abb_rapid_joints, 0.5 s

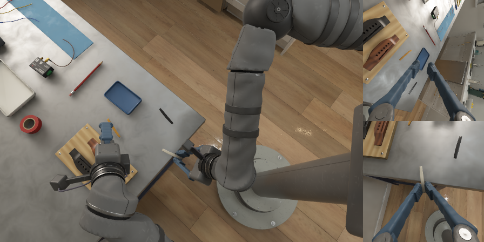R joints 95 -4 -120 100 -151 92 97, 508 78 7, 57 -9 -82, -14 -99 1, 7. L joints 51 24 -31 88 -144 87 24, 705 90 165, 49 -59 -64, 5 -71 70, 20. Camera 475 172 735, 8 -28 -96, -96 -28 0
T_ROB_R: MoveAbsJ [94.6,-4.5,-119.8,100.1,-150.9,91.8,97.0], vmax, fine, tool0;
T_ROB_R: g_MoveTo 6.8;
T_ROB_L: MoveAbsJ [50.7,24.1,-30.7,88.4,-144.4,86.7,24.1], vmax, fine, tool0;
T_ROB_L: g_MoveTo 19.7;

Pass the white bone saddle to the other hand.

T_ROB_R: MoveAbsJ [96.4,5.3,-114.0,102.0,-149.8,84.0,94.1], vmax, fine, tool0;
T_ROB_R: g_MoveTo 0.2;
T_ROB_L: MoveAbsJ [51.7,23.5,-30.5,85.8,-143.4,86.2,22.7], vmax, fine, tool0;
